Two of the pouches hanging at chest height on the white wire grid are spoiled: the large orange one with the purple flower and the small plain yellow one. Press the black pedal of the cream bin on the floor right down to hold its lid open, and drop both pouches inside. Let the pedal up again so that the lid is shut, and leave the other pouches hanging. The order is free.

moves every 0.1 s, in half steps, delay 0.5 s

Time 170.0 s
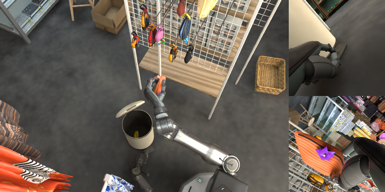C563 R497774411541498591409501541009t518541648i525568649m505567648r485565644l467566630e506850373 L460999377503596529473529408000t539407613i534369644m506452576r489455570l474455565e492964279

R447634493500490493500
R448634494501488491500
R451636494501488491500
R456636494500486493500
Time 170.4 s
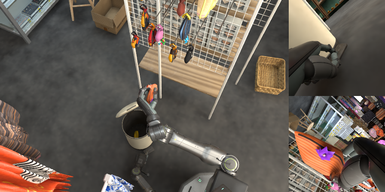C563 R487791411537495593407503537009t518541648i525568649m505567648r485565644l467566630e502867373 L460999377503596529473529408000t539407613i534369645m506452576r489455570l474455565e492964279

R457638495498486492500t498515495i500491497m500499500
R460638495498486492500
R460638495497488491500 Li499518504
R462640496497488491500
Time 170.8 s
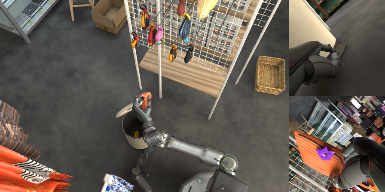C563 R477815410530492595405507530009t518541648i525568649m505567648r485565644l467566630e498894370 L460999377503596529473529408000t539407613i534369645m506452576r489455570l474455565e492964279

R465640498497486491500
R467640499498486489500
R468640500498486489500
R470640502498486489500
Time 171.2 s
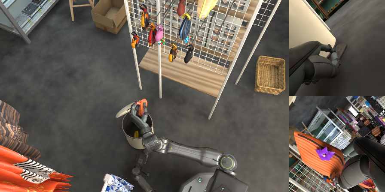C563 R470834409523491597403511523009t518541648i525568649m505567648r485565644l467566630e499910366 L460999377503596529473529408000t539407613i534369645m506452576r489455570l474455565e492964279

R472640505498486489500
R472640510496484488500
R473640515496484488500 Li499519505
R473640518496484488500
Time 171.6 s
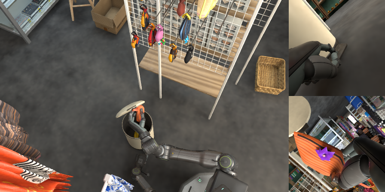C563 R463859409514492599403517515009t518541648i525568649m505567648r485565644l467566630e506935358 L460999377503596529473529408000t539407613i534369644m506452576r489455570l474455565e492964279

R475640527498486489500
R476638532499486487500
R477634538499486487500 Li498519506
R479628539497486486500
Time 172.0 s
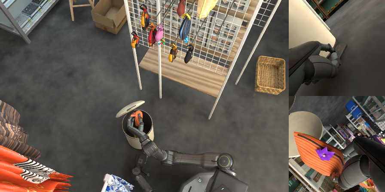C563 R458882410505492600403523507009t518541648i525568649m505567648r485565644l467566630e514952353 L460999377503596529473529408000t539407613i534369644m506452576r489455570l474455565e492964279

R482618541496488488500
R485608540496488488500
R488596540495490489500
R492586538495490489500 Li499518505
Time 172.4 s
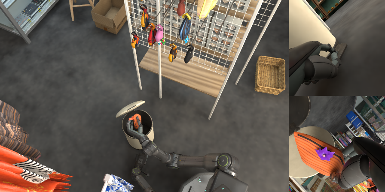C563 R453904414497493600404530499009t518541648i525568649m505567648r485565644l467566630e525965353 L460999377503596529473529408000t539407613i534369644m506452576r489455570l474455565e492964279

R494574534494492491500
R496562531496494492500
R498548525496496492500
R498534518
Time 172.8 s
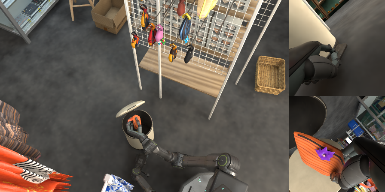C563 R450923421490495599407536493009t518541648i525568649m505567648r485565644l467566630e534972356 L460999377503596529473529408000t539407613i534369645m506452576r489455570l474455565e492964279

R499522512
Li499518504
hold
hold
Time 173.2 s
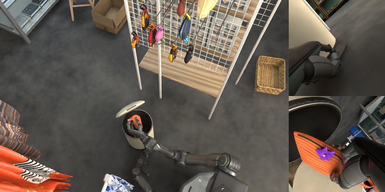C563 R449935426486499599409540488009t518541648i525568649m505567648r485565644l467566630e539975361 L460999377503596529473529408000t539407613i534369645m506452576r489455570l474455565e492964279

hold
Rt499511497i499493498m500499500
Rt500504499i500498499r500499500
Rt500499500i500501500m500501500r500501500
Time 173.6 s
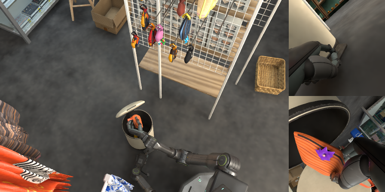C563 R449939428486500599410542487009t518541648i525568649m505567648r485565644l467566630e540976362 L460999377503596529473529408000t539407613i534369644m506452576r489455570l474455565e492964279

Rl500501500
Rm500502500r500501500l500502500
Rt500500499i500501500r500502500l500502500 Li499518505
Rt500498500i500503500m500503500r500504500l500504500
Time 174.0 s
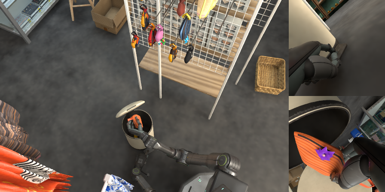C563 R449939428486500599410542487009t518540648i525568649m505567648r485565644l467566630e541976362 L460999377503596529473529408000t539407613i534369644m506452576r489455570l474455565e492964279

Rt499493500i500508500m500508500r500509500l500508500
Rt499490500i500512499m500511500r500513500l498514500
Rt500489500i500512500m500512501r500514500l499514500
Rt500490500i500510500m500512500r500512500l500512500 Li500518506
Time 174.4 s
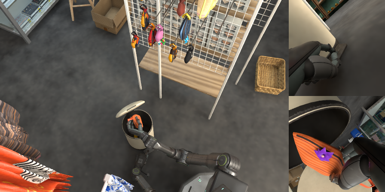C563 R449939428486500599410542487013t518538648i525570649m505569649r485566644l467567630e541976362 L460999377503596529473529408000t539407613i534369644m506452576r489455570l474455565e492964279

Rt500491500i500508500m500510500r500511500l501512500
Rt500495500
Li499518505
Li499517505
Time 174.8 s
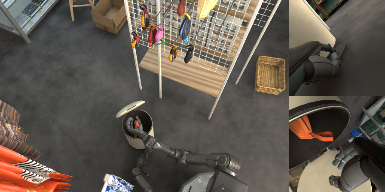C563 R449939428486500599410542487031t517530648i525580649m505578649r485578644l466579630e540976362 L460999377503596529473529408000t539407613i534369644m506452576r489455570l474455565e492964279

hold
hold
hold
Rt506503501i500505501m500501501 Li499516504
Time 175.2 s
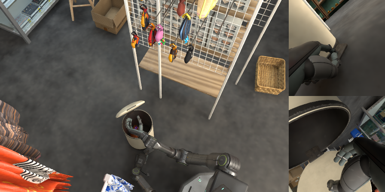C563 R449939428486500599410542487052t518521648i525590649m505590649r485591644l467593630e540976362 L460999377503596529473529408000t539407613i535369645m506452576r489455570l474455565e492964279

Rt534518498i501523499m500516503r500506501l500501500
Rt557544484i503550490m500547500r499524501l497510498
Rt555566463i506567471m500569487r496551493l492525493 Li499517504
Rt522575449i505552469m500568472r495565477l488542480
Rt490561455i503525479m500542474r496550473l490538476 Li499518505
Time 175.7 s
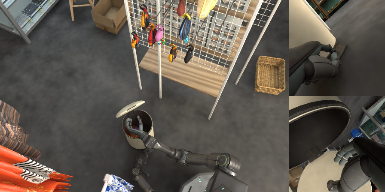C563 R449939428486500599410542487052t518521648i525591649m505590649r485591644l467593630e540976362 L460999377503596529473529408000t539407613i535369645m506452576r489455570l474455565e492964279

Rt481535475i501509490r498525481l495521484
Rt490512491i500500499m501504496
Rt497501501i499480513m501489509r500497503l500499501
Rt502496504i497453517m501460519r502475515l501489507 Li498518505
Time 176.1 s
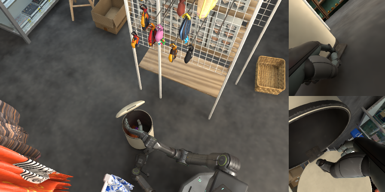C563 R449939428486500599410542487060t584576623i530655631m505652644r482633642l461613626e541976362 L460999377503596529473529408000t539407613i535369644m506452576r489455570l474455565e492964279

Rt505494505i497439506m500436512r504448516l505467512
Rt506494504i498455496m500443499r504436502l507453504
Rt506495502i499478494m500466493r502454491l506458494
Ri499491496r501478491l503475491
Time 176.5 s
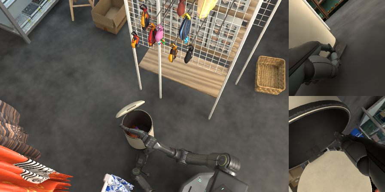C563 R449939428486500599410542487034t569623588i531668618m505680624r479670619l454642606e540976362 L460999377503596529473529408000t539407613i535369644m506452576r489455570l474455565e492964279

Rt502498501m500493496
hold
R506488499504502501500 Li499519506
R516468498514504504500
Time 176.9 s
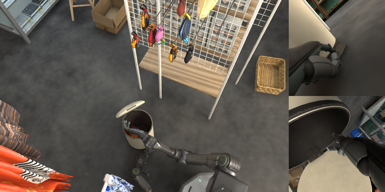C563 R449939428486500599410542487000t574616594i528602628m506611637r484605632l460598616e540976362 L460999377503596529472529408000t539407613i534369644m506452576r489455570l474455565e492964279

R529442496525510510500
R541418496534514513500
R549404495542516513500
R554396495546518514500
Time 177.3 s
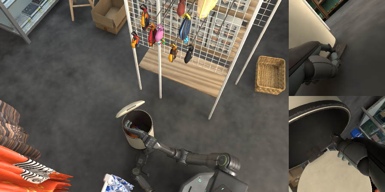C563 R449939428486500599410542487000t577614595i527596625m506600632r484593626l463582609e540976362 L460999377503596529472529408000t539407613i534369644m506452576r489455570l474455565e492964279

R555396494550518512500 Li499518505
R556398492550518512500
R557400490549518509500
R557404487550520507500
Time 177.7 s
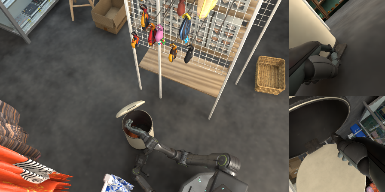C563 R453929428491486599408539497000t577614595i527596625m506600632r484593626l462582609e541977358 L460999377503596529472529408000t539407613i534369645m506452576r489455570l474455565e492964279

R557406487549522506500 Li499518504
R555412486550522505500
R556416485550524505500
R558422486548524504500
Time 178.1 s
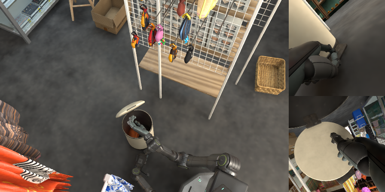C563 R461914427500464593406532512000t577614595i527596625m506600632r484593626l462582609e542978356 L460999377503596529473529408000t539407613i534369645m506452576r489455570l474455565e492964279

R558428486548526504500
R558434486547526502500
R555440486547526502500 L501510491
R552446487547526502500 L500502493493502500500
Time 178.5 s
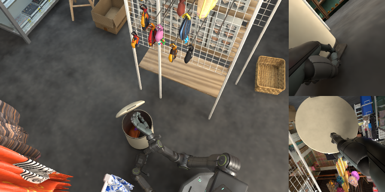C563 R472896424513439578408521532000t577614595i527596625m506600632r484593626l462582609e543980355 L460999377503596529473529408000t539407613i534369644m506452576r489455570l474455565e492964279

R551454489546528500500 L499492494494504498500
R548462489546528500500 L496484495495506497500i500518505
R547468488545528497500 L495478497497506498500
R543476490545528494500 L496476499497506498500i499512503
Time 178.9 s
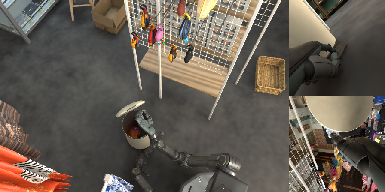C563 R482884421524422558413509548000t577614595i527596625m506600632r484593626l462582609e546980359 L460999377503596529473529408000t539407613i534369644m506452576r489455570l474455565e492964279

R542484492545528494500 L497474501499504497500i499505501
R541490494544528491500 L499474502499504497500i499496500
R538496494544528491500 L498476499499504497500i499496499
R534502496544528489500 L498478499499504497500i500492498
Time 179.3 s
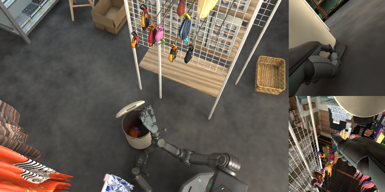C563 R490876418531411533421495561000t577614595i527596625m506600632r484593626l462582609e551981366 L460999377506596528471528408000t539407613i535380647m506452576r489455570l474455565e491963280

R529508496544528489500 L498480499i500493498
R527510496544526489500 L500480500502502497500i500494498
R525516495545526487500 L501480498502504497500i500495499
R522516496545526487500 L501480498501504496500i501493498
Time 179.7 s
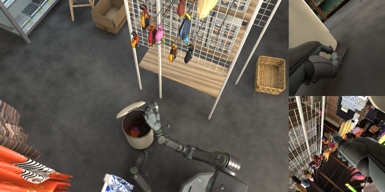C563 R497873416530405505431482570000t577614595i527596625m506600632r484593626l462582609e559981375 L460999377508596527470528409000t539407613i533384649m506452576r489455570l474455565e490963280

R519520496545526487500 L498478499i501494498
R516520498545524487500 L498478499499504497500
R511522498546522485500 L496476495501502496500
R508522498546522485500 L493474488501502496500
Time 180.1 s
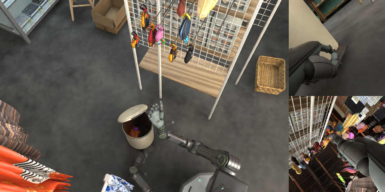C563 R501875414523405479440469574000t577614595i527596625m506600632r484593626l462582609e569980385 L459999377510596527468529410000t539407613i533377647m506452576r489455570l474455565e490962279

R506524499546522485500 L490468479502500494500
R503524499546520485500 L485462468499500494500
R497524501546518485500 L482458459497498493500
R493524500547518484500 L484458453
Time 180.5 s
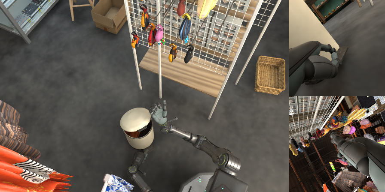C563 R503879413511412454447455572000t577614595i527596625m506600632r484593626l462582609e579977395 L459999377512596527467529410000t539407613i534370645m506452576r489455570l474455565e489962279

R490524501549518485500 L484460448496498495500
R486524503549518485500 L488462446493496496500
R482526502549516485500 L489466449493496496500
R476526503549514485500 L492474458
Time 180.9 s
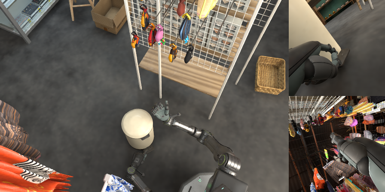C563 R503883412497426433451442565000t577614595i527596625m506600632r484593626l462582609e587972404 L457999374514595527468530410000t539407613i534370644m506452576r489455570l474455565e490966275

R472528503549514485500 L494484469495498497500
R467530507548514482500 L497490483
R464532507548512482500
R458532508548512482500
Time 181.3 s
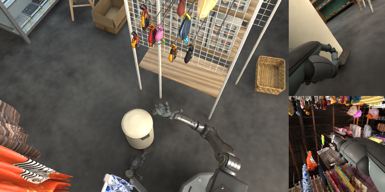C563 R501889411484446417451431554000t577614595i527596625m506600632r484593626l462582609e591965411 L455999365516595525470529409000t539407613i534370644m506452576r489455570l474455565e492972269

R456534509549512480500
R452534511549512480500
R449536511548510479500
R443538513548510479500
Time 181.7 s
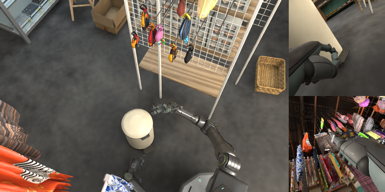C563 R496895412474471408448424538000t577614595i527596625m506600632r484593626l462582609e591958417 L454999361517596523472527408000t539407613i534370644m506452576r489455570l474455565e492973267

R439540512549510477500
R436542512549510477500
R433544513548510475500
R431544514547508474500
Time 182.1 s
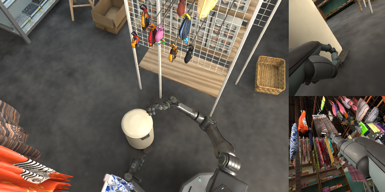C563 R488902413467499406442422521000t577614595i527596625m506600632r484593626l462582609e587951422 L454999361518596522472527408000t539407613i534370644m506452576r489455570l474455565e492973267

R428546514547508474500
R425546512545508472500
R425546512545510472500
R422546512545510470500
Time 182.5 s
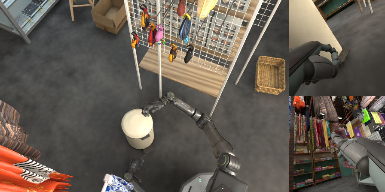C563 R478910416465527410433426504000t577614595i527596625m506600632r484593626l462582609e578945424 L454999361518596522472527408000t539407613i534370644m506452576r489455570l474455565e492973267

R422544512543510469500
R422544512541512467500
R425544512541512467500
R426544510541514465500
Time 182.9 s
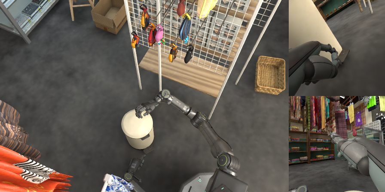C563 R468918418467549420424436492000t577614595i527596625m506600632r484593626l462582609e570940424 L454999361518596522472527408000t539407613i534370644m506452576r489455570l474455565e492973267

R427542509541514465500
R428542507540514466500
R432540505540514466500
R433540503538516465500
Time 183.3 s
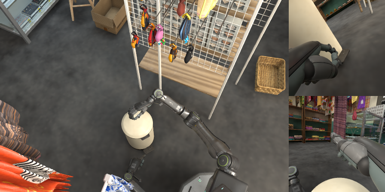C563 R455928421475573437412455483000t577614595i527596625m506600632r484593626l462582609e553932420 L454999361518596522472527408000t539407613i534370644m506452576r489455570l474455565e492973267

R437538501540518466500
R440538500538518468500
R443538498540516469500
R447536496539516471500
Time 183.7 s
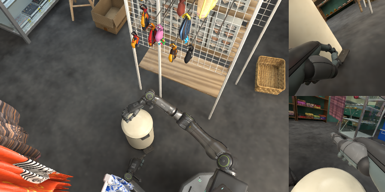C563 R443936424487588455404477482000t577614595i527596625m506600632r484593626l462582609e539926414 L454999361518596522472527408000t539407613i534370644m506452576r489455570l474455565e492973267

R453530495538514475500
R461524493535512480500
R472516495526508486500
hold
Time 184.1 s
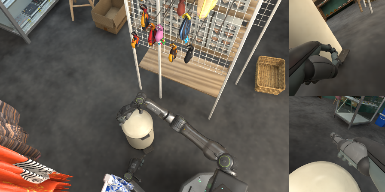C563 R434944426502596474401499489000t577614595i527596625m506600632r484593626l462582609e526919406 L454999361518596522472527408000t539407613i534370644m506452576r489455570l474455565e492973267

R494504498508502498500
R499500497
hold
hold
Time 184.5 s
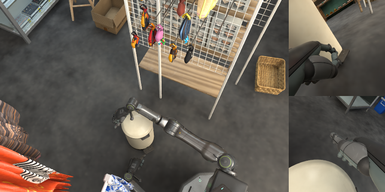C563 R427949426515599492401514498000t577614595i527596625m506600632r484593626l462582609e517914398 L454999361518596522472527408000t539407613i534370644m506452576r489455570l474455565e492973267

R501512498
R503528499
R506550499
R508562498
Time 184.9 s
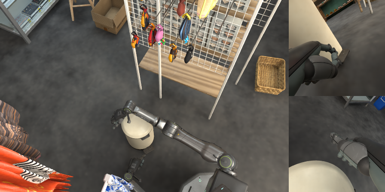C563 R426950426516599496401516500000t577614595i527596625m506600632r484593626l462582609e516913396 L454999361518596522472527408000t539407613i534370644m506452576r489455570l474455565e492973267

R509562497
R515558496
R523542494502498501500
R532528492501496503500
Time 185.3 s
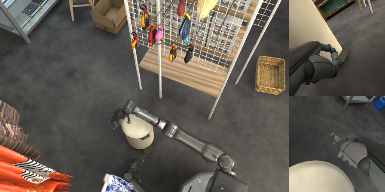C563 R426953426516599496401516500000t577614595i527596625m506600632r484593626l462582609e516916396 L454999361518596522472527408000t539407613i534370644m506452576r489455570l474455565e492973267

R539514488499494504500
R543506486499492504500
R551506481499492504500
R559508480498492506500l501496499
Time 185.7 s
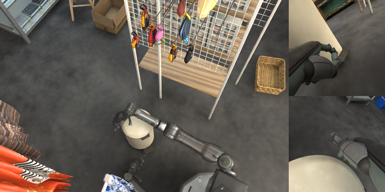C563 R428963426516599496401516500000t577614595i527596625m506600632r484593626l462582609e519924396 L454999361518596522472527408000t539407613i534370644m506452576r489455570l474455565e492973267

R565508479497490508500i500498500l501495499
R569506479497488508500i500497500l501495499
R577506479497488508500l501494499
R582506478496486509500
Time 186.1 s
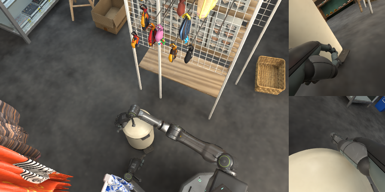C563 R431965425514599498401514497000t577614595i527597625m506600632r484594626l462585609e523930397 L454999361518596523472527408000t539407613i534370644m506452576r489455570l474455565e492973267

R587508479496486509500i501496499
R590508481496484509500l501495500
R589508483494484508500
R589506485494484508500i500496500
